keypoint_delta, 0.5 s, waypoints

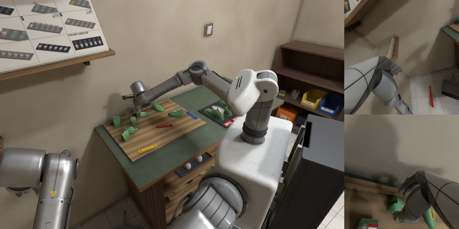R -239 705 1109, 0 100 0, -22 0 97, 51, tips 13 17 134, 26 85 135, 7 84 135, -11 43 71. L -395 512 351, 0 100 0, 84 0 -54, 104, tips 9 10 133, 25 -112 135, 7 -113 135, -11 -113 131. Base. Camera 761, -1 56 83, 100 3 0

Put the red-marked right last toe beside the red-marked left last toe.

R501522499498499505500499497t500501500i500500500r500500500 L500500500 B500500500
